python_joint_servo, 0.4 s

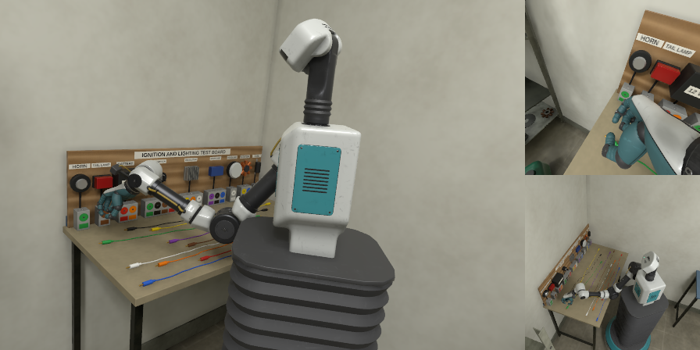R joints 33 -4 87 -7 -75 41, 634 -202 103, 22 33 -92, 84 -54 0, 9, tips 18 30 106, 18 64 108, 6 43 75, -10 40 66, -21 39 60. Torso joints 339. Base. Camera 78 813 555, 5 -97 -22, -99 -8 12
arm.servo_j([0.575, -0.062, 1.519, -0.129, -1.306, 0.709])
arm.gripper.move(0.009)
arm.move_thumb(0.018, 0.030, 0.106)
arm.move_index(0.018, 0.064, 0.108)
arm.move_middle(0.006, 0.043, 0.075)
arm.move_ring(-0.010, 0.040, 0.066)
arm.move_little(-0.021, 0.039, 0.060)
torso.move(0.339)
base.move(0.000, 0.000, 0.000)

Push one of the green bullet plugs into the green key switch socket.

arm.servo_j([0.493, -0.061, 1.369, -0.303, -1.095, 0.998])
arm.move_thumb(0.017, 0.029, 0.107)
arm.move_index(0.018, 0.065, 0.108)
arm.move_little(-0.021, 0.039, 0.059)
